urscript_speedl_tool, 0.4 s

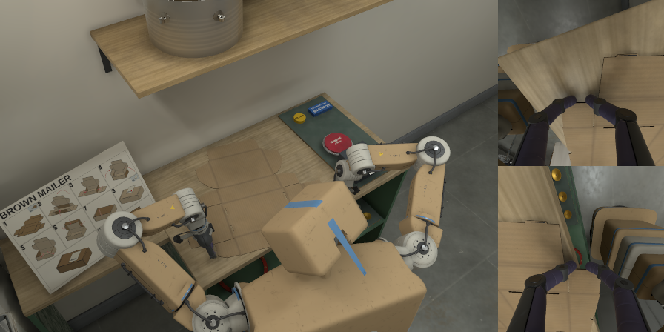R 264 1253 870, -20 98 -6, 32 1 -95, 14, tips 0 -15 146, 0 15 146. L -115 1252 742, 19 98 7, -32 0 95, 13, tips 0 15 146, 0 -15 146. Base. Camera 1269, 0 75 66, 100 0 0

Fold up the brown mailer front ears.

speedl(in_tool([-0.026, 0.001, 0.006, 0.00, 0.00, 0.00]), a=5) # right
rq_move(225) # right
set_thumb([0.000, 0.000, 0.000]) # right
set_index([0.000, 0.000, 0.000]) # right
speedl(in_tool([-0.025, 0.001, 0.008, 0.00, 0.00, 0.00]), a=5) # left
rq_move(227) # left
set_thumb([0.000, 0.000, 0.000]) # left
set_index([0.000, 0.000, 0.000]) # left
set_base([0.000, 0.000, 0.000])
